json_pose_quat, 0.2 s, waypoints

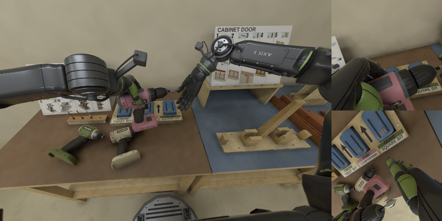R 472 -62 268, -21 95 -25, 13 -22 -97, 29, tips 56 104 74, 26 143 97, 4 153 102, -18 144 98, -40 123 85. L 446 52 265, 14 -37 -92, -98 -18 -7, 44, tips 14 -15 125, 20 -74 125, 3 -72 125, -13 -70 122, -28 -72 109. Base. Camera 105 -8 540, 70 -6 -71, -9 -100 0
{"right": {"position": [0.472, -0.062, 0.268], "rotation": [0.613, -0.780, -0.117, 0.042], "gripper": 0.029, "thumb": [0.056, 0.104, 0.074], "index": [0.026, 0.143, 0.097], "middle": [0.004, 0.153, 0.102], "ring": [-0.018, 0.144, 0.098], "little": [-0.040, 0.123, 0.085]}, "left": {"position": [0.446, 0.052, 0.265], "rotation": [0.100, 0.749, -0.631, 0.176], "gripper": 0.044, "thumb": [0.014, -0.015, 0.125], "index": [0.020, -0.074, 0.125], "middle": [0.003, -0.072, 0.125], "ring": [-0.013, -0.070, 0.122], "little": [-0.028, -0.072, 0.109]}, "base": [0.000, 0.000, 0.000]}

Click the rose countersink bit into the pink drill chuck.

{"right": {"position": [0.472, -0.017, 0.243], "rotation": [0.497, -0.860, -0.114, 0.023], "gripper": 0.030, "thumb": [0.058, 0.104, 0.074], "middle": [0.004, 0.153, 0.101], "ring": [-0.018, 0.145, 0.098], "little": [-0.039, 0.123, 0.085]}, "left": {"position": [0.446, 0.054, 0.269], "rotation": [0.099, 0.749, -0.631, 0.175], "gripper": 0.030, "thumb": [0.016, -0.063, 0.107], "index": [0.020, -0.050, 0.118], "middle": [0.004, -0.058, 0.120], "ring": [-0.012, -0.063, 0.120], "little": [-0.027, -0.070, 0.109]}}
